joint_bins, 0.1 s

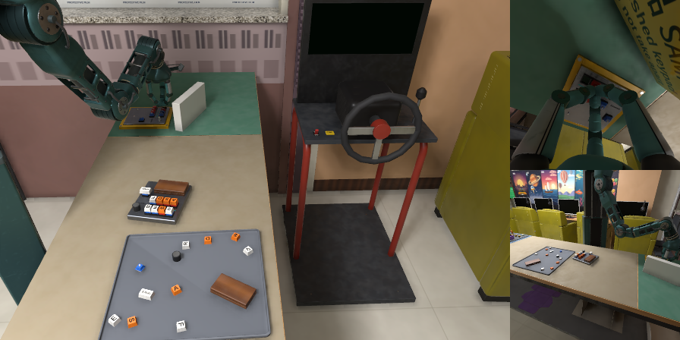R joints -35 28 90 12 -79 163, 480 310 856, 0 0 -100, -59 -80 0, 0, tips 0 -8 152, 7 4 153, -6 4 153. Torso joints 650. Base. Camera -61 -949 1495, 50 64 -58, 79 -62 1

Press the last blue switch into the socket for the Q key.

128 128 127 128 128 128 0 128 128 128 128 128 128 128 128 128 128 128 128 128
